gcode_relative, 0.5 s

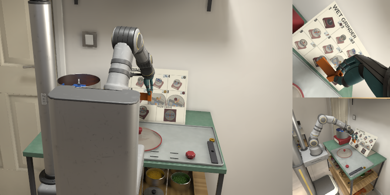R 579 -86 1000, 0 -14 -99, 100 -9 1, 13, tips 12 27 105, 20 53 105, 5 53 105. Base. Camera -782 -162 1506, 93 6 -37, 8 -100 4

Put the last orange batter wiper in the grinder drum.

G91 G1 X3.2 Y63.6 Z23.4 A-0.1 B-0.5 C20.1 S0.2
